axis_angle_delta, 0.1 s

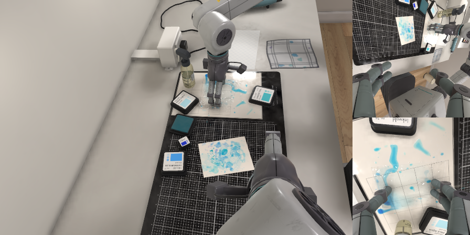R 707 -157 23, 0 1 -100, 12 99 1, 82, tips 0 -50 146, 12 49 147, -12 48 147. L 570 210 250, -6 -61 -79, 8 -79 60, 82, tips 0 50 145, 12 -49 147, -12 -49 147. Camera 623 394 652, 26 -54 -80, -96 -22 -17

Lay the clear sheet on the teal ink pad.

right position: 0.0 -0.1 -0.5; rotation: -0.81 0.58 0.00 0.4; gripper: 7.9; thumb: 0.0 0.3 0.0; index: 0.0 -0.2 0.0; middle: 0.0 -0.2 0.0
left position: 0.1 0.0 0.0; rotation: 0.11 0.72 0.69 0.1; gripper: 8.2; thumb: 0.0 0.0 0.0; index: 0.0 -0.1 0.0; middle: 0.0 -0.1 0.0
